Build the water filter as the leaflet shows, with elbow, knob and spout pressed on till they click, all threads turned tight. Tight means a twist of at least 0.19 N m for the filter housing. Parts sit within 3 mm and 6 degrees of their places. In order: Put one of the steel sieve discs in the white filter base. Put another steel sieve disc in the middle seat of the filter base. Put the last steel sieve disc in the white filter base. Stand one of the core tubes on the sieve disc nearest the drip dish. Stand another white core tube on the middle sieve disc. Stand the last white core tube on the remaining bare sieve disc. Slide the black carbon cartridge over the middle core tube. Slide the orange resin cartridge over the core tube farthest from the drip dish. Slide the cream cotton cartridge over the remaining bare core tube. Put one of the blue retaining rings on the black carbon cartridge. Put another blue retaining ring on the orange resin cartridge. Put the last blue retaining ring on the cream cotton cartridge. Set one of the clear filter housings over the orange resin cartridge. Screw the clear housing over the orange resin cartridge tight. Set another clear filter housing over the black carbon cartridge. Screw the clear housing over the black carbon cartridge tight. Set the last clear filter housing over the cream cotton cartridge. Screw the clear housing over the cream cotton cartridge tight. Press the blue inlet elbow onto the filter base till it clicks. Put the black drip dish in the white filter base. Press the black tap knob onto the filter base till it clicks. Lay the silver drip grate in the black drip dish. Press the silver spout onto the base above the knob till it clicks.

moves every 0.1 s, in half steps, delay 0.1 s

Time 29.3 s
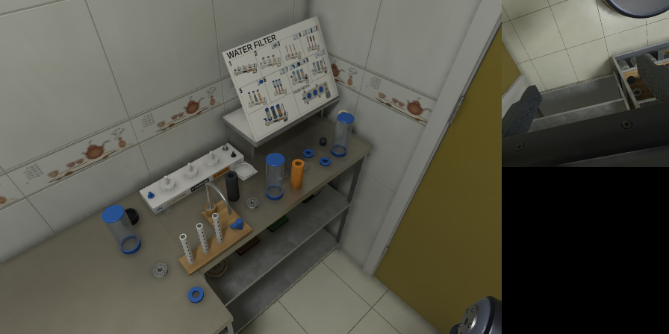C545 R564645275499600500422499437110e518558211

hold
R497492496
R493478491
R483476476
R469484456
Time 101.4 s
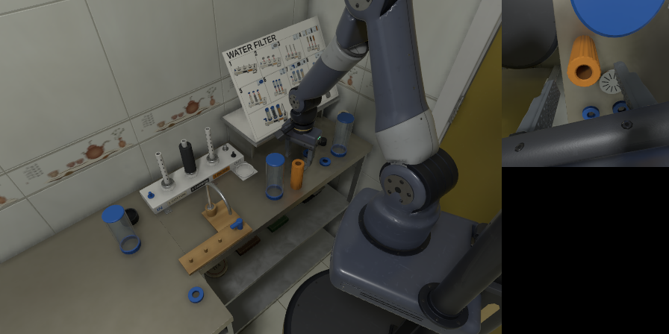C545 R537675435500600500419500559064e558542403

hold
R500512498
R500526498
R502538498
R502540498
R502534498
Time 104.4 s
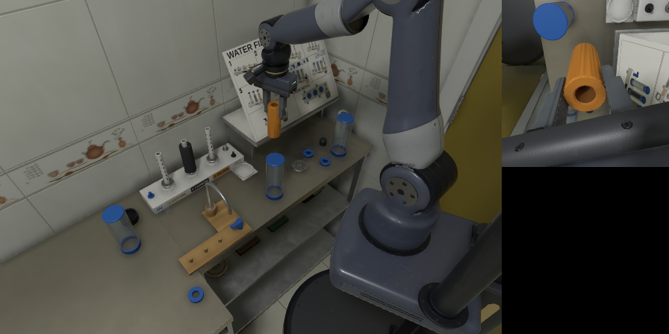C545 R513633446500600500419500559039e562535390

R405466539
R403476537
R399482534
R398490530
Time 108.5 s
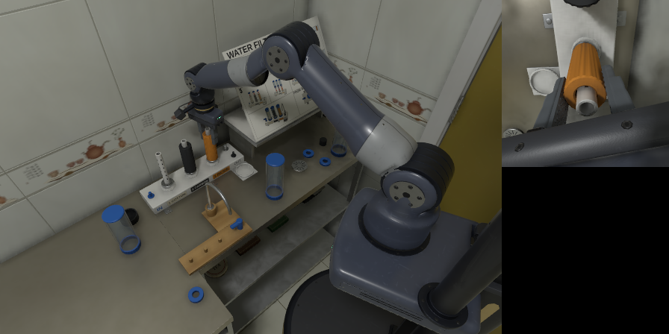C545 R465671458500600500419500559039e523573412

hold
hold
R502486498
R502466498
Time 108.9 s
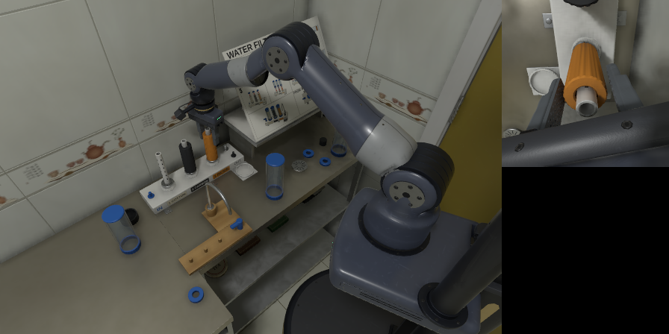C545 R465671458500600500419500559049e524573412

R500442500
R500424500
R513422495500502500500
R534434486
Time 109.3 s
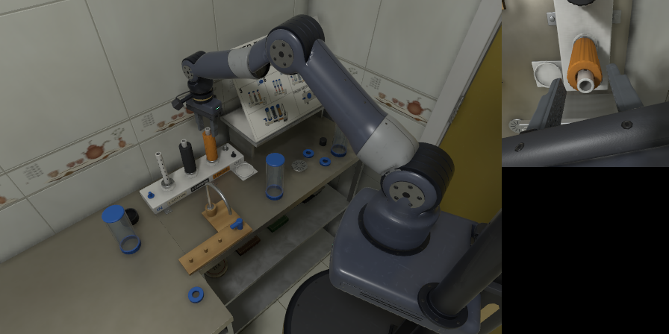C545 R465658458500600500419500559049e527566409

R559452477500504498500
R584466470502504498500
R601476468502506498515
R608480473
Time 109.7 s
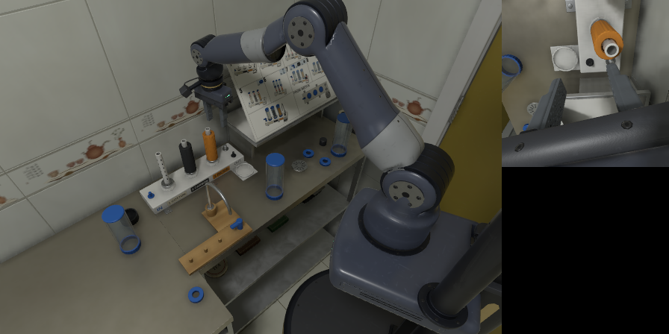C545 R480649453500600501421500561049e539551402

R609486479500504498500
R613490484500506498500
R610492489502506498500
R609492495502506498500
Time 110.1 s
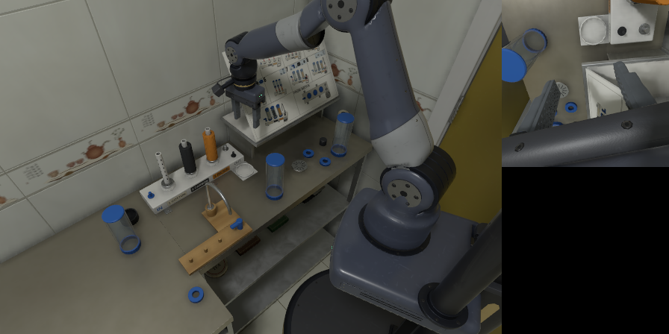C545 R504646448501600502424499565064e554540396

R610494503500506498500
R614496510500504496500
R611498518502504496500
R608500525502506498500
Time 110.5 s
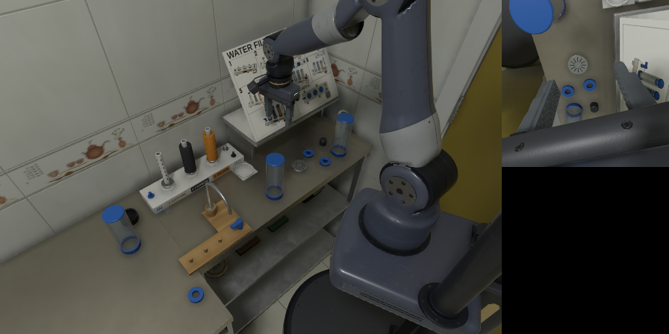C545 R528646449503600503426500567064e566535392

R605502535500506498500
R602504543500504496500
R601508551502504496500
R596510556502506498500
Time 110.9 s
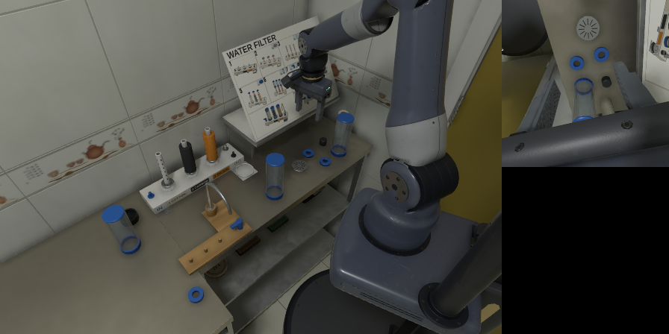C545 R548646456503600504429500570064e572535394

R589512563502506498500
R582516570502506496500
R577522578
R570528583502504498500
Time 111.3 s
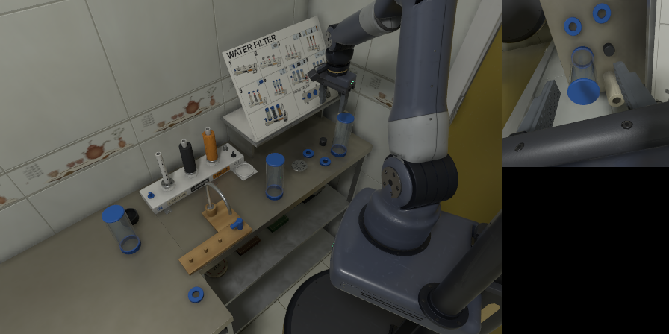C545 R568649469505600505432500573064e577538402

R560536584502506498500
R552544583502506496500
R545558580502506496500
R532568568502504498500
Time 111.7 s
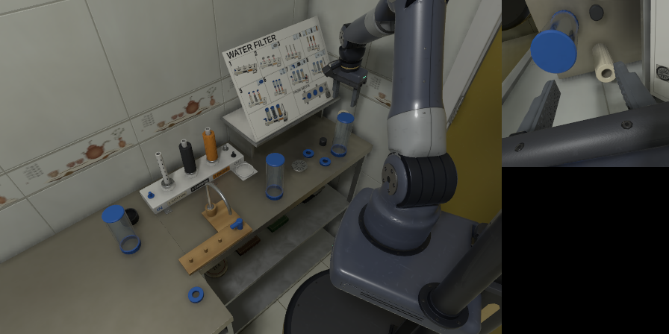C545 R583658490506600505435500576064e583550422

R520568549502504498500
R511558528502504498500
R503542512
R500526504
